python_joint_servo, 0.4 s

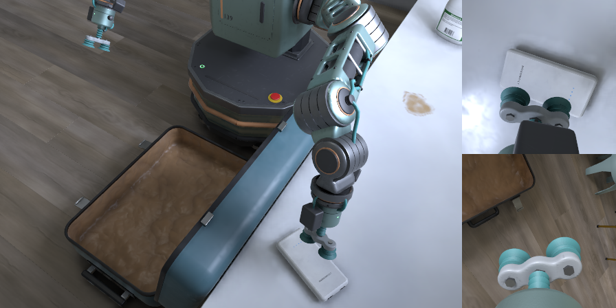R joints 166 11 17 124 18 -4 101, 546 -204 535, 64 5 -77, 76 -19 62, 40. L joints 120 30 36 38 63 -35 -99, 712 529 488, 36 14 -92, -33 -91 -26, 40. Torso joints 59. Camera 1070 583 1145, -53 -36 -77, -56 83 -1
right.servo_j([2.895, 0.190, 0.300, 2.171, 0.306, -0.064, 1.770])
right.gripper.move(0.040)
left.servo_j([2.089, 0.524, 0.623, 0.669, 1.091, -0.611, -1.730])
left.gripper.move(0.040)
torso.move(0.059)

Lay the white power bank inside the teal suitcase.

left.servo_j([1.931, 0.377, 0.304, 0.376, 0.969, -1.038, -1.658])
